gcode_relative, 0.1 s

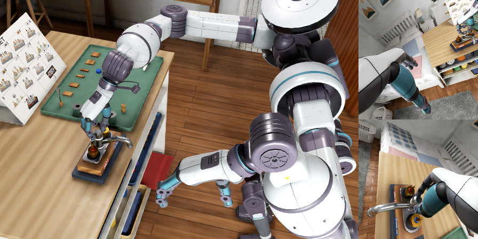R 788 256 975, 0 0 -100, 69 72 0, 11, tips 17 37 153, 27 80 155, 9 56 88. L 451 679 1228, 1 0 -100, -100 0 -1, 119, tips 21 14 152, 30 -130 154, 6 -130 154. Camera 505 1171 1927, 0 -73 -68, -100 -6 6

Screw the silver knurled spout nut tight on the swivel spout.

T1 G91 G1 X0.0 Y0.1 Z0.0 A0.0 B0.0 C0.0 S8.9
T1 M100 (thumb) -1.3 -7.5 1.7
T1 M100 (index) -0.5 7.5 1.6
T2 G91 G1 X-0.1 Y0.1 Z0.0
